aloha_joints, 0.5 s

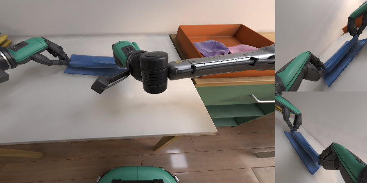R joints 119 34 -99 127 21 -66 88, 551 66 847, 48 23 -85, 75 38 53, 0, tips 13 44 124, 22 52 126, 2 51 126, -12 47 122, -27 49 109. L joints -9 76 33 124 85 -29 -4, 574 286 847, 48 -26 -84, -74 39 -54, 0, tips 16 -39 124, 22 -53 126, 4 -51 126, -13 -47 122, -28 -49 109. Torso joints 80. Base. Head 0 32. Camera 246 0 1085, 59 0 -81, 0 -100 0
[-0.150, 1.318, 0.582, 2.172, 1.490, -0.507, -0.071, 0.00, 0.016, -0.039, 0.124, 0.022, -0.053, 0.126, 0.004, -0.051, 0.126, -0.013, -0.047, 0.122, -0.028, -0.049, 0.109, 2.069, 0.588, -1.720, 2.219, 0.374, -1.145, 1.534, 0.00, 0.013, 0.044, 0.124, 0.022, 0.052, 0.126, 0.002, 0.051, 0.126, -0.012, 0.047, 0.122, -0.027, 0.049, 0.109, 0.080, 0.000, 0.000, 0.000, -0.001, 0.559]

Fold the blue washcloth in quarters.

[-0.102, 1.556, 0.518, 2.068, 1.573, -0.419, 0.021, 0.00, 0.020, -0.073, 0.106, 0.019, -0.032, 0.116, 0.005, -0.041, 0.120, -0.013, -0.048, 0.122, -0.028, -0.049, 0.109, 2.112, 0.574, -1.680, 2.120, 0.502, -1.094, 1.459, 0.00, 0.019, 0.080, 0.105, 0.019, 0.030, 0.115, 0.005, 0.040, 0.120, -0.012, 0.047, 0.122, -0.027, 0.049, 0.109, 0.081, 0.000, 0.000, 0.000, -0.001, 0.559]
